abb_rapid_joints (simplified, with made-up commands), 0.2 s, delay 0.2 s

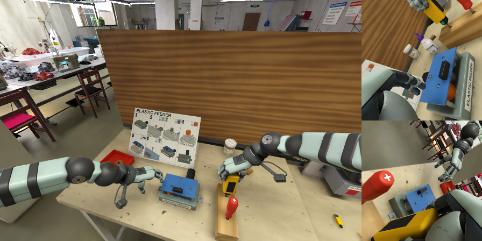R joints 138 15 10 97 -25 -44 -86, 487 -111 192, 7 0 -100, -18 98 -1, 35, tips 16 12 104, 12 59 105, 3 58 105, -10 57 102. L joints 123 69 48 128 28 5 -82, 445 183 137, 11 -13 -99, -68 71 -17, 65, tips 13 -1 105, 20 -78 106, 5 -79 105, -8 -34 55. Torso joints 782. Base. Camera 142 16 672, 81 14 -56, 17 -99 0
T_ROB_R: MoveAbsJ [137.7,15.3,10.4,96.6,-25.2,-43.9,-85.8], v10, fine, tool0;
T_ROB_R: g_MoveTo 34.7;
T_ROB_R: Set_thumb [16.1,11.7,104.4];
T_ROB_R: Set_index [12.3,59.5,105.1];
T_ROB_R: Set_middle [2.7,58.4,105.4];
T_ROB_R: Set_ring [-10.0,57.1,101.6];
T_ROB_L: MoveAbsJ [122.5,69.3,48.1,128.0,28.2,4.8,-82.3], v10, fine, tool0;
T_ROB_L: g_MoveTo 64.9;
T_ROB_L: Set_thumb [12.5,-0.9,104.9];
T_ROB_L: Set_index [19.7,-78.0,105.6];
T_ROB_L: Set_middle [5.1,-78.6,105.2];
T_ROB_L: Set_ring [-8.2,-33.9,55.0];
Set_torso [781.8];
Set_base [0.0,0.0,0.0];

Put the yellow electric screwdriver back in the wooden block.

T_ROB_R: MoveAbsJ [137.8,15.3,10.4,96.4,-25.3,-44.0,-85.7], v10, fine, tool0;
T_ROB_R: g_MoveTo 20.7;
T_ROB_R: Set_thumb [15.1,24.2,101.9];
T_ROB_R: Set_index [13.9,52.5,103.6];
T_ROB_R: Set_middle [3.3,54.0,103.9];
T_ROB_R: Set_ring [-10.0,55.2,101.1];
T_ROB_L: g_MoveTo 65.0;
T_ROB_L: Set_thumb [12.6,-1.0,104.9];
T_ROB_L: Set_index [19.6,-78.6,105.5];
T_ROB_L: Set_middle [5.1,-78.5,105.2];
T_ROB_L: Set_ring [-8.2,-33.7,54.2];
Set_base [0.0,0.1,0.0];
